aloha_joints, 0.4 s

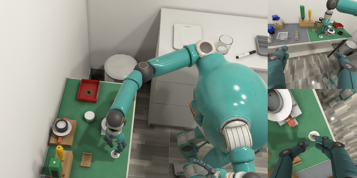R joints 119 14 -69 52 86 -94 -79, 558 114 844, -1 0 -100, -79 61 1, 13, tips 0 -16 146, 12 14 146, -12 15 147. L joints 12 55 87 139 -66 103 -82, 295 384 1034, 71 -40 -58, -46 -89 5, 126, tips 0 75 145, 12 -74 147, -12 -74 147. Torso joints 365. Base. Camera 673 905 2305, -14 -60 -79, -99 14 6
[0.207, 0.965, 1.525, 2.432, -1.153, 1.799, -1.436, 1.00, 0.000, 0.075, 0.145, 0.012, -0.074, 0.147, -0.012, -0.074, 0.147, 2.074, 0.237, -1.211, 0.907, 1.505, -1.634, -1.373, 0.11, 0.000, -0.016, 0.146, 0.012, 0.014, 0.146, -0.012, 0.015, 0.147, 0.365, 0.000, 0.000, 0.000]

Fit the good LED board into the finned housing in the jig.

[0.207, 0.965, 1.525, 2.432, -1.153, 1.799, -1.436, 1.00, 0.000, 0.075, 0.145, 0.012, -0.074, 0.147, -0.012, -0.074, 0.147, 2.075, 0.223, -1.209, 0.894, 1.502, -1.627, -1.376, 0.11, 0.000, -0.016, 0.145, 0.012, 0.015, 0.147, -0.012, 0.016, 0.146, 0.365, 0.000, 0.000, 0.000]
